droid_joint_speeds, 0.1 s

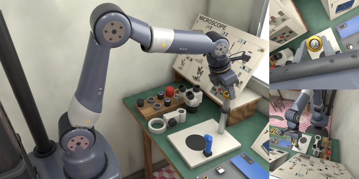R joints 11 29 75 -1 52 2, 607 -109 227, 38 -9 -92, -22 -97 0, 39. Torso joints 408. Base. Camera -2 -611 766, 34 75 -57, 89 -45 -6

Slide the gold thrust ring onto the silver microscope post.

[0.00, 0.03, 0.04, 0.00, -0.07, 0.00, 0.73, 0.000, 0.000, 0.000, 0.00]
